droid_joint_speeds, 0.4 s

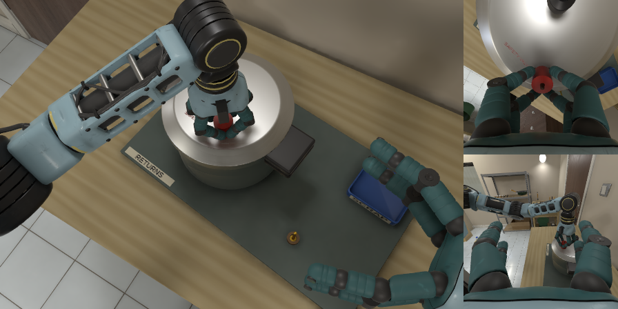R joints 34 19 -1 101 -74 89 -134, 475 -90 436, -1 100 -7, 100 1 -4, 112, tips 19 -66 131, 19 66 131, -19 66 131, -19 -66 131. L joints 65 12 -45 61 47 -107 163, 590 137 212, 0 0 -100, 67 -74 0, 20, tips 20 20 131, 19 -16 131, -19 -5 129, -19 10 130. Torso joints 794. Base. Camera 344 -61 807, 32 24 -92, 52 -86 -5

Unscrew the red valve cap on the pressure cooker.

[0.00, 0.00, 0.00, 0.00, 0.00, 0.00, 0.00, 0.00, 0.000, 0.000, 0.000, 0.000, 0.000, 0.000, 0.000, 0.000, 0.000, 0.000, 0.000, 0.000, 0.00, 0.00, 0.00, 0.00, 0.00, 0.00, 0.00, 0.87, -0.002, -0.004, 0.001, 0.000, 0.010, 0.000, 0.000, 0.004, 0.005, 0.000, -0.005, 0.005, 0.000, 0.000, 0.000, 0.000]
